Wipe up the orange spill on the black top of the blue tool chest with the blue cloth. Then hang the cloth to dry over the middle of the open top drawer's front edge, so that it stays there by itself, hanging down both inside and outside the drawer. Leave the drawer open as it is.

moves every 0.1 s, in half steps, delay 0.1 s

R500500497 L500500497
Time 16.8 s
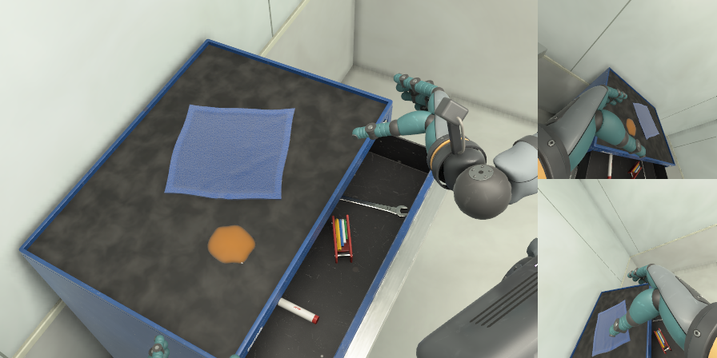C554 R530660392426537556560499580096t515488623i521606624m504606625r487607622l472604602e609648371 L459703320531508595595487470096t515512623i521394624m504394625r487393622l472396602e502750245

R498504504498492497500t500506501i500494501m500494500r500494500l500496502
R492514516495476494500t500511501i500489501m500488500r500488500l500491504
R491522525494468492500t500511501i500488501m500488500r500488500
R490524526494466492500t500512500i500488500m500488500r500488500 L503498500
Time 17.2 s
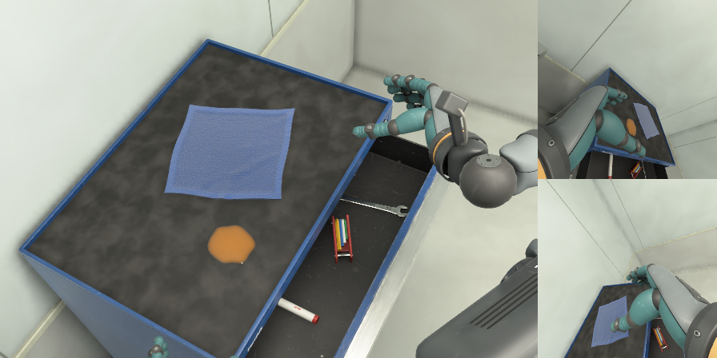C554 R528663394421541546550500586086t515496624i521597626m504598625r488598622l472598605e611655375 L459703320531509595595487470096t515512623i521394624m504394625r487393622l472396602e502750245

R484524525495466491500t500512500i500489500m500488500r500488500l501495503
R478526524498466491500t500508500i500495500m500493500r500494500l501492503
R477530526498466491500t500512500i500495500m500496500r500494500l501490503e435642543
R475534527498466491500t500502500i500498500m500498500r500498500l500494501e436624522
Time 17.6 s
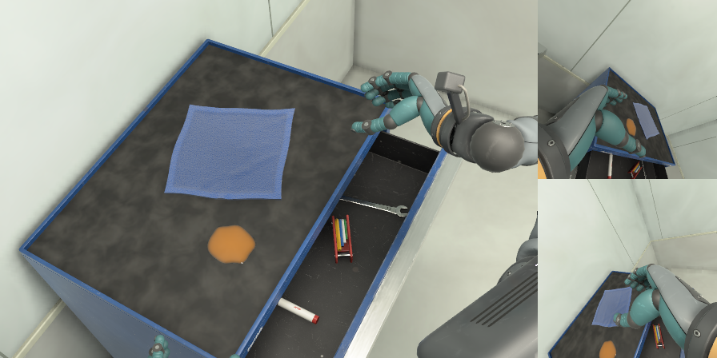C554 R523670401415549520523501597060t515510624i521585626m504585625r488586622l473588609e603690389 L459703320531509595595487470096t515512623i521394624m504394625r487393622l472396602e502750245

R477538528500466490500t500502500i500499500m500499500r500496500l500496500
R475538527501464492500t501517498i500491499m500493499r500498500
R471538525504464492500t500501500i500498500m500497500
R468538525504466492500t500509499i500493500m500496500
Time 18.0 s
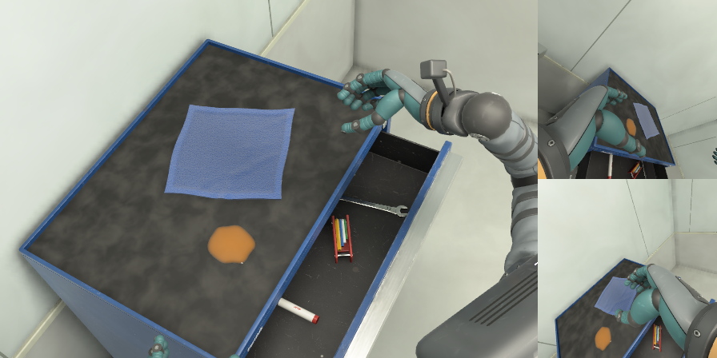C554 R518678407416554496496501600043t516521624i521578625m504580625r488582622l473584609e595709389 L459703320531509595595487470096t515512623i521394624m504394625r487393622l472396602e502750245

R467540526505466491500t499491500i500503500m500501500
R464542525508466491500m500501500e481526495
R461544525508468491500e480518498
R457544523510468490500
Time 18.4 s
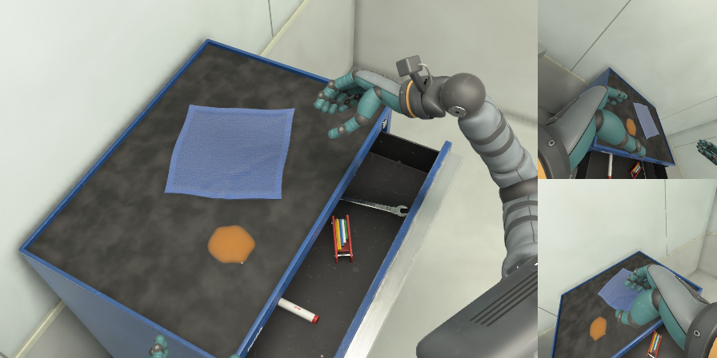C554 R510688413424561477470498595053t515513624i521581625m504581625r488582622l473584609e591715388 L459703320531509595595487470096t515512623i521394624m504394625r487393622l472396602e502750245

R456546522511468489500
R453548521514470489500
R450550521514470489500
R448552521516472488500
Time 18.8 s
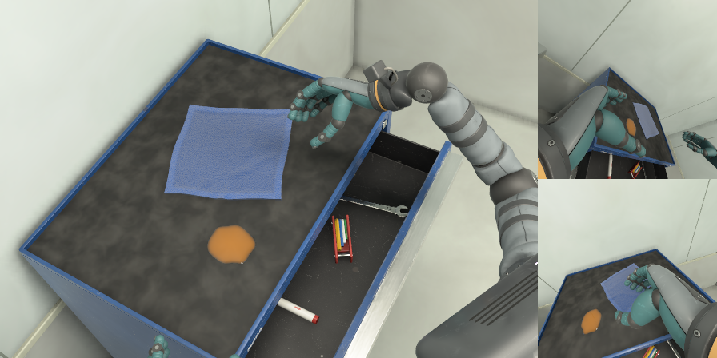C554 R500700418437570466448494585054t514513624i521581625m504581625r488582622l473584609e587714389 L459703320531509595595487470096t515512623i521394624m504394625r487393622l472396602e502750245

R442554520519474485500
R439556517519474482500
R437558516519476482500
R433562514522478483500
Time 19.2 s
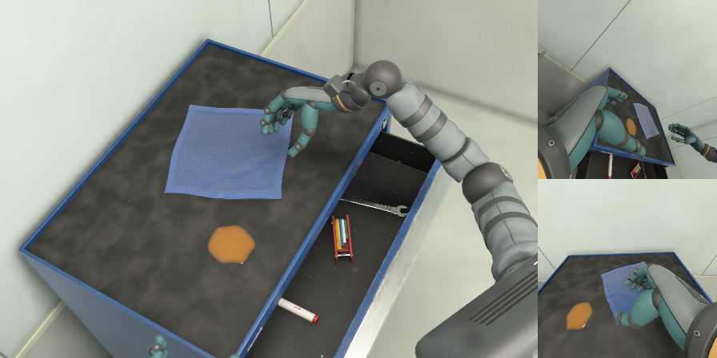C554 R489711422451580464432492573054t514513624i521581625m504581625r488582622l473584609e577713391 L459703320531509595595487470096t515512623i521394624m504394625r487393622l472396602e502750245

R431562513522480480500
R436556512522482480500
R443548509521486481500
R454538506519488482500
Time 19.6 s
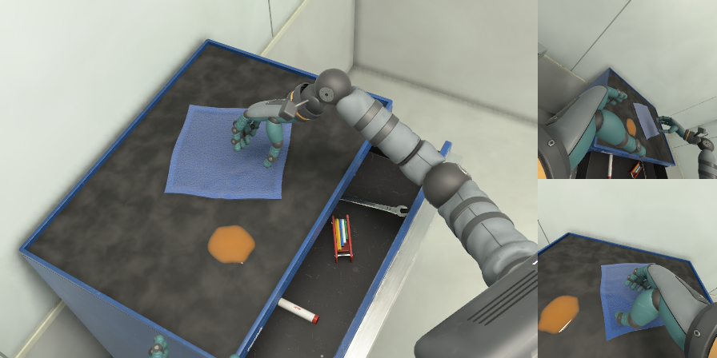C554 R473727427471591472420493560054t514513624i521581625m504581625r488582622l473584609e557709389 L459703320531509595595487470096t515512623i521394624m504394625r487393622l472396602e502750245

R471522502514492489500
R490508500
hold
hold
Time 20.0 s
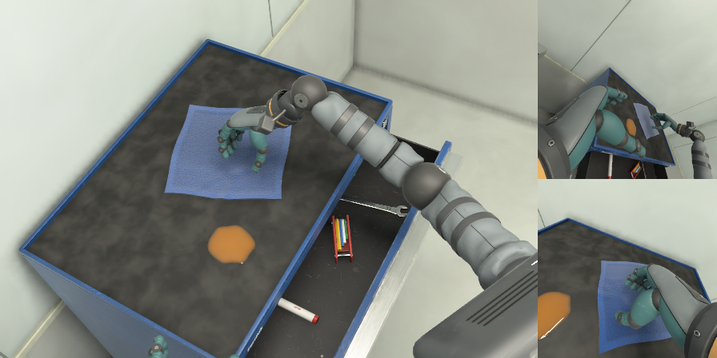C554 R470730428477594476418494556054t514513624i521581625m504581625r488582622l473584609e552707388 L459703320531509595595487470096t515512623i521394624m504394625r487393622l472396602e502750245

hold
hold
R502498496
R502496493
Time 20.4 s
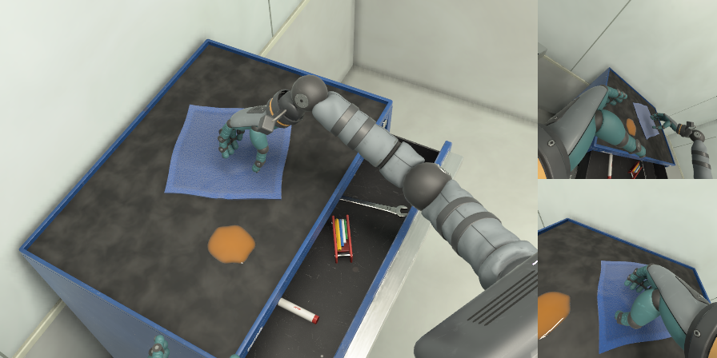C554 R470730428477594476418494556054t514513624i521581625m504581625r488582622l473584609e552707388 L459703320531509595595487470096t515512623i521394624m504394625r487393622l472396602e502750245

hold
R504498495
hold
hold
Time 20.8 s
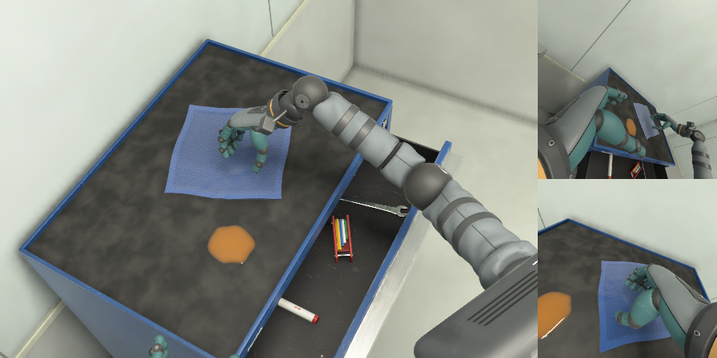C554 R470730427477594476418494557054t514513624i521581625m504581625r488582622l473584609e552708388 L459703320531509595595487470096t515512623i521394624m504394625r487393622l472396602e502750245

R502518499
R501536502502500499500
R503544500
R503544500
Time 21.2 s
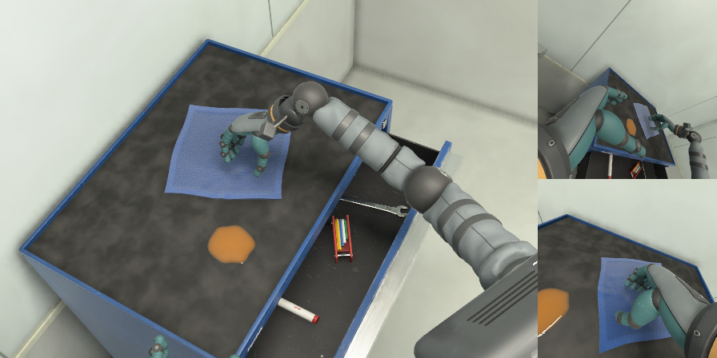C554 R470735428477594477418494557054t514513624i521581625m504581625r488582622l473584609e552709388 L459703320531509595595487470096t515512623i521394624m504394625r487393622l472396602e502750245

R502536499
R502526496
R502512496
hold
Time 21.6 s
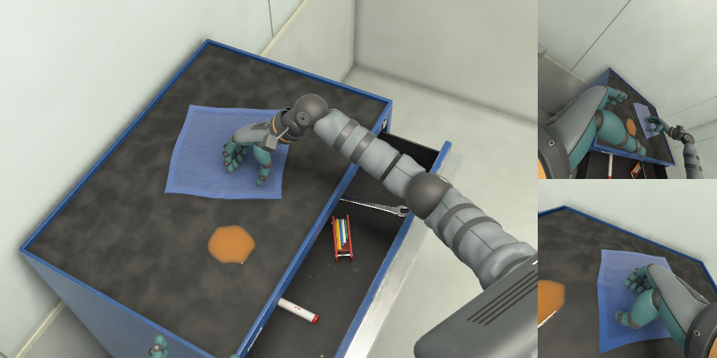C554 R470743428477594477418494556054t514513624i521581625m504581625r488582622l473584609e553713387 L459703320531509595595487470096t515512623i521394624m504394625r487393622l472396602e502750245

hold
R500500497
R500504497
R502506496
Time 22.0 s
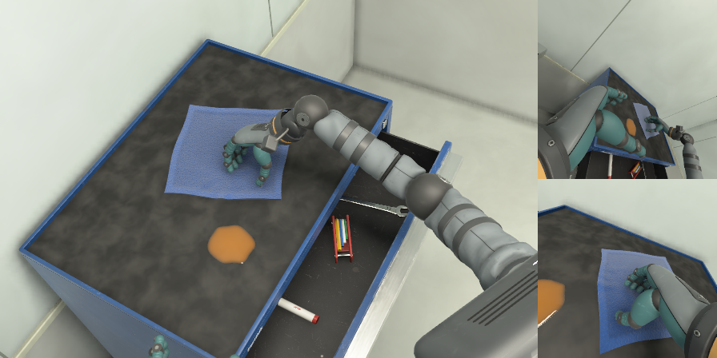C554 R470743428477594477418494556054t514513624i521581625m504581625r488582622l473584609e553713387 L459703320531509595595487470096t515512623i521394624m504394625r487393622l472396602e502750245

R502510496
R502512496
R500500497500500500500t501500501
R502498496499500498500
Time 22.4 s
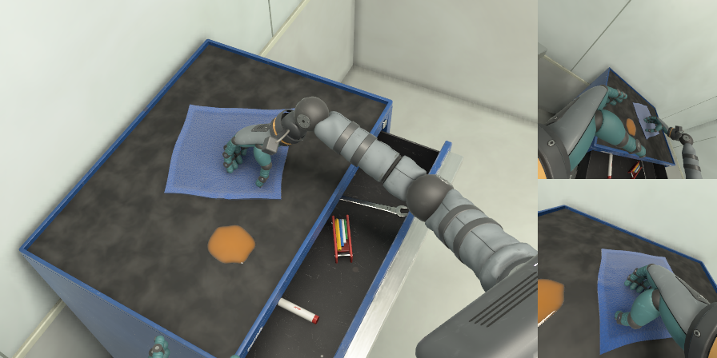C554 R470743428476594478418493557054t515512624i521581625m504581625r488582621l473584609e553713386 L459703320531509595595487470096t515512623i521394624m504394625r487393622l472396602e502750245

hold
hold
hold
hold
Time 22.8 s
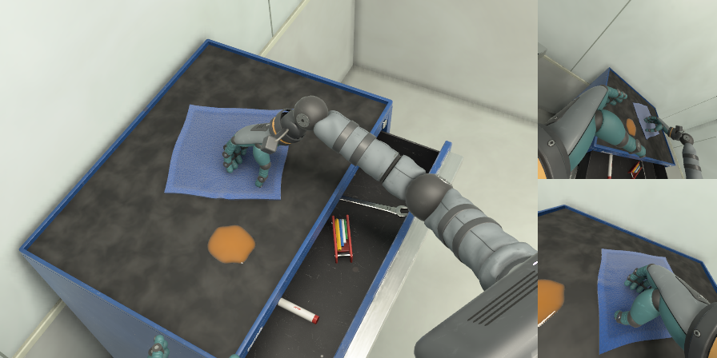C554 R470743428477595477418494557054t515513625i521581625m504581625r488582622l473584609e553713387 L459703320531509595595487470096t515512623i521394624m504394625r487393622l472396602e502750245

Rr499500500
R503502490
R504504476
R506504462
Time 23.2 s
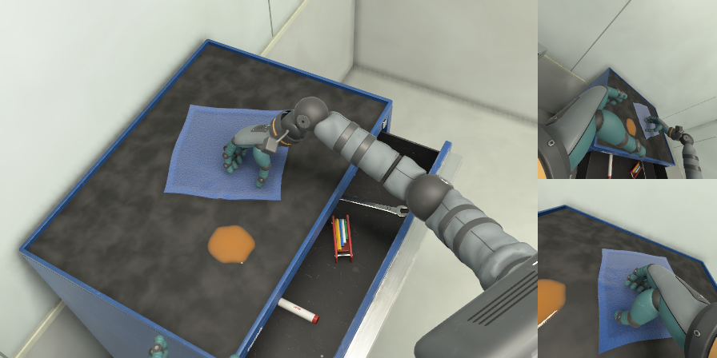C554 R470743426477595477418493557054t515513625i521581625m504581625r487582621l473584609e554714386 L459703320531509595595487470096t515512623i521394624m504394625r487393622l472396602e502750245

R506506452t500499499
R506506442
R504506431r500499500
R502506425t499498500
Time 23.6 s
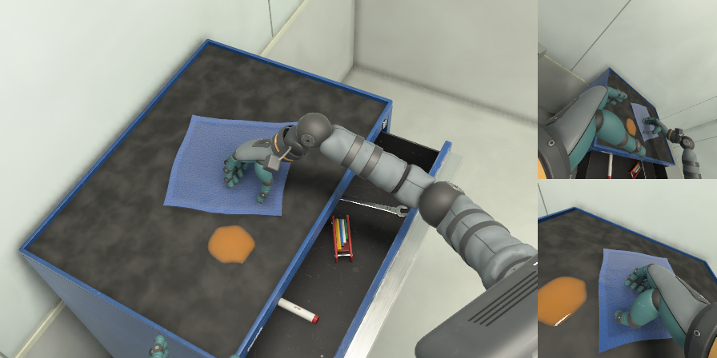C554 R471743417476595478418493557054t515513624i521581625m504582625r487583621l473584609e559718386 L459703320531509595595487470096t515512623i521394624m504394625r487393622l472396602e502750245

R498506426
R490508429r501499501
R486508433
R480508435
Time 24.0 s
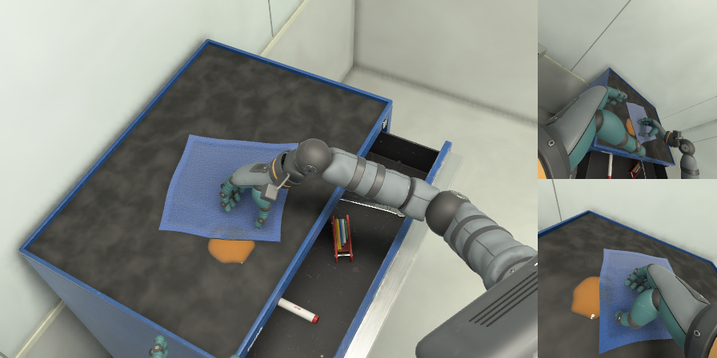C554 R469743402476595478418493557054t515512624i521581625m504582625r488582622l473584609e562723384 L459703320531509595595487470096t515512623i521394624m504394625r487393622l472396602e502750245

R472508438
R466508440t500499501
R463508443
R461508444
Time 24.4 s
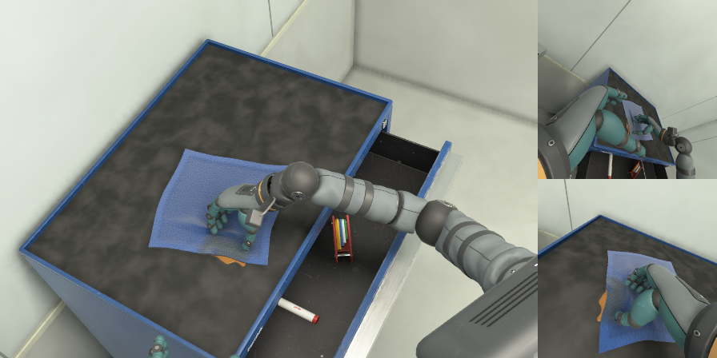C554 R462743391476595478418493557055t514511624i521581625m504581625r488582622l473584609e557725381 L459703320531509595595487470096t515512623i521394624m504394625r487393622l472396602e502750245

R458508446t501500500r499499500
R458508449t501501500
R458508452t501504500i500498500m500499500r500495500l500495500
R462508458t501509499i500495500m500498500r500495500l500494500
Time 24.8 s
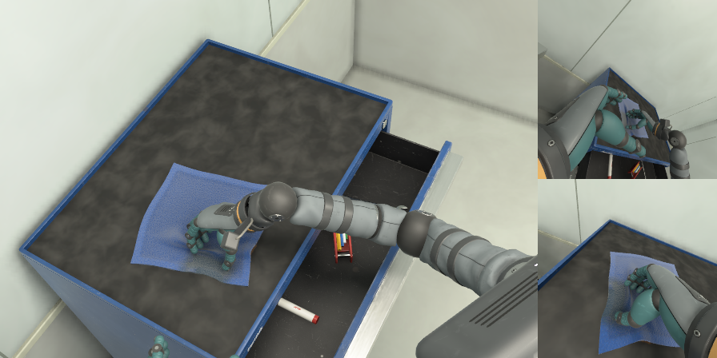C554 R452743380477595478418493557054t514512625i521581625m504581625r487580621l473583609e546725376 L459703320531509595595487470096t515512623i521394624m504394625r487393622l472396602e502750245

R467508465t501512499i500493500m500496500l500494500
R479508476t501508499r500496500l500496500
R492508486t500503500i500496500m500496500r500496501l500495500
Rm500496500r500495501l500495500
